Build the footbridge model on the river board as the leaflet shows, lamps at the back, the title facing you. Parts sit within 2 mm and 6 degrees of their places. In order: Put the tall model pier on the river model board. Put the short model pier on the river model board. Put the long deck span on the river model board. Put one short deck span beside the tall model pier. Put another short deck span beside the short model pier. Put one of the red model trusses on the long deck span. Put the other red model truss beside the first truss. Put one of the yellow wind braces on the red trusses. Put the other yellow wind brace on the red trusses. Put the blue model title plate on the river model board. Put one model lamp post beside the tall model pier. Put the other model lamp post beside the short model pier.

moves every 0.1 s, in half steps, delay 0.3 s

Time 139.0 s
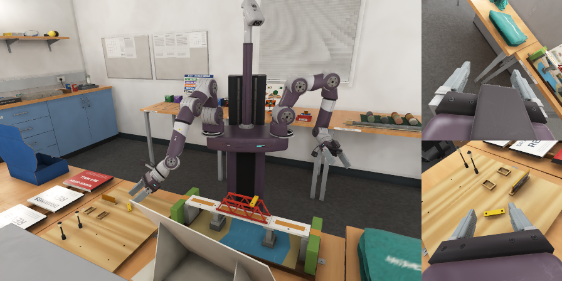C520 R409651485424556467461501592071e475566543 L652638524511542410411464472094e647545577

R477532492
R488532497
R497524501
R502514501
hold
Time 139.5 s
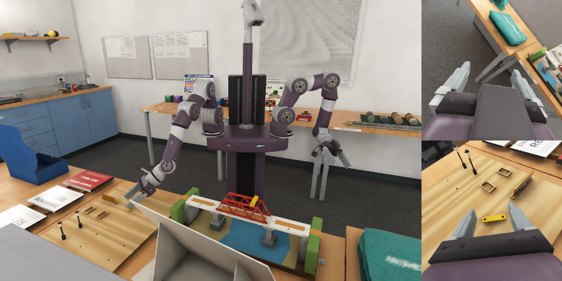C520 R403655483423555467461500592071e471571540 L652638524511542410411464472094e647545577

hold
R499500502500500500494
hold
hold
R500498500
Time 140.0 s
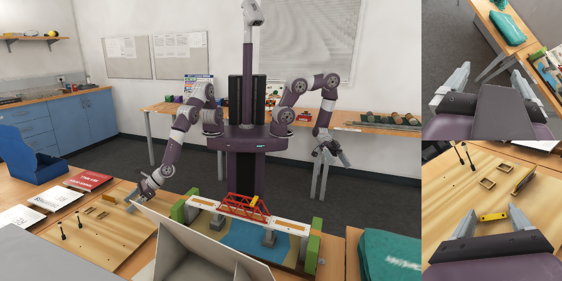C520 R403659483423555467461500592071e471574540 L652638524511542410411464472094e647545577

R500498500500500500480
hold
hold
hold
hold
